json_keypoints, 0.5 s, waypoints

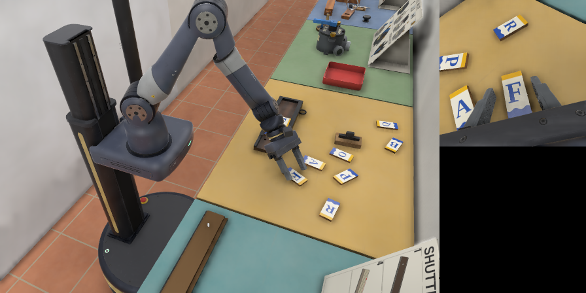R 582 41 28, 61 -35 -71, -48 -87 1, 60. Base. Camera 635 -730 795, -28 69 -67, 93 37 -1
{"arm": {"points": [509.1, 82.7, 113.3, 601.6, 76.4, 27.2, 562.7, 6.2, 28.0]}, "base": [0.0, 0.0, 0.000]}

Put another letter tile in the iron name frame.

{"arm": {"points": [510.5, 83.1, 103.1, 602.8, 76.2, 16.9, 563.5, 6.2, 17.8]}}
